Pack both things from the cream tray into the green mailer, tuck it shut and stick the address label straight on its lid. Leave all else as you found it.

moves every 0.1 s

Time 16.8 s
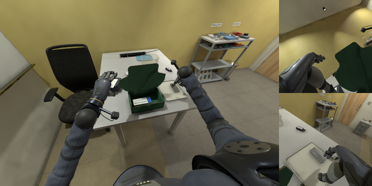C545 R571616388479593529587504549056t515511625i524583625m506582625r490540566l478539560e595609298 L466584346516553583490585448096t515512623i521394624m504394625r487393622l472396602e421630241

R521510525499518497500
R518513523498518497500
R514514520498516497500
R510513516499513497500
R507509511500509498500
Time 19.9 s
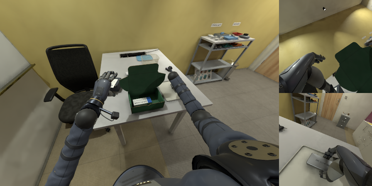C545 R580641406495595531598500518039t515521624i523575625m507576625r490540561l479540555e579609309 L466584346516553583490585448096t515512623i521394624m504394625r487393622l472396602e421630241

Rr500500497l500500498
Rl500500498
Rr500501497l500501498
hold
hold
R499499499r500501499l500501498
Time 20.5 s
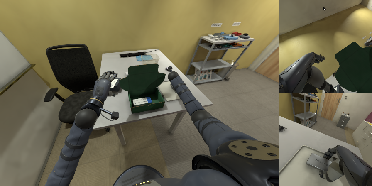C545 R580641406495595531598500518039t515521624i523575625m507575625r490541557l478541552e579609309 L466584346516553583490585448096t515512623i521394624m504394625r487393622l472396602e421630241

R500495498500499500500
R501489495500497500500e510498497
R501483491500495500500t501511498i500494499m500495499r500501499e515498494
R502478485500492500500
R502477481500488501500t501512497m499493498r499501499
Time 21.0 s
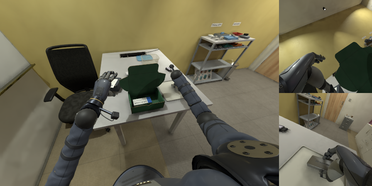C545 R580633400492595530596500528036t516522624i523570625m507577626r490542556l478541551e585609306 L466584346516553583490585448096t515512623i521394624m504394625r487393622l472396602e421630241

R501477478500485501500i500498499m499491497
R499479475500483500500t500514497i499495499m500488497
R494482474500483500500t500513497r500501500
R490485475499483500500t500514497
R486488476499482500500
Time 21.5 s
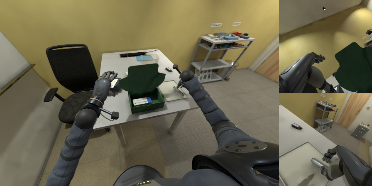C545 R577623387483595526582500557016t516534621i523565624m506565623r490543556l478541551e599609295 L466584346516553583490585448096t515512623i521394624m504394625r487393622l472396602e421630241

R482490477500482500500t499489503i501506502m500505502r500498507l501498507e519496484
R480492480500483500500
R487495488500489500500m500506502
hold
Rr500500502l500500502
